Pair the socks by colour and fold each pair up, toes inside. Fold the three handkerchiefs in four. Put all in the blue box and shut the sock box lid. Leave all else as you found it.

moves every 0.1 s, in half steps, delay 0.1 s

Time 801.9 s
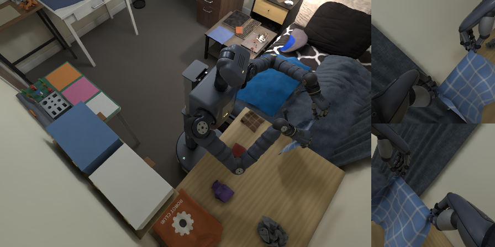C565 R654760342537593491590462478000t514546623i522551626m505551625r487547622l472549610e564772310 L684760380519593467454538580000t522449620i524438627m504450623r488450622l473448609e636756483

Lr500501500
Ll500501500
hold
Lt502488493
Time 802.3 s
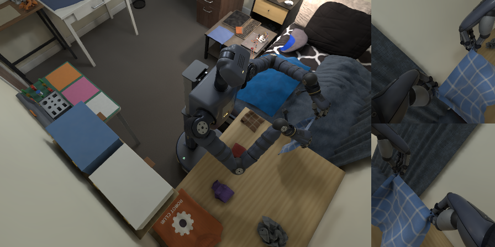C565 R654760342537593491590462478000t514546623i522551626m505551625r487547622l472549610e564772310 L684760380519593467454538580000t516442617i528443626m504453621r488450622l473448609e636756483

hold
hold
Lm500502500
Lr500501500
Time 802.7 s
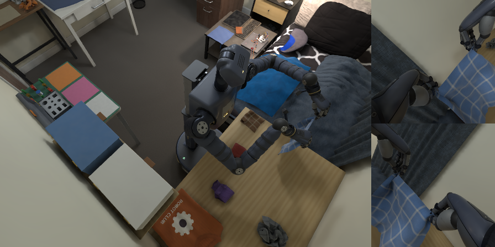C565 R654760342537593491590462478000t514546623i522551626m505551625r487547622l472549610e564772310 L684760380519593468454538580000t516441617i528443626m504453622r488451622l473449609e636756483

Lt503488493l500501500
hold
Li491520492m501502499
hold
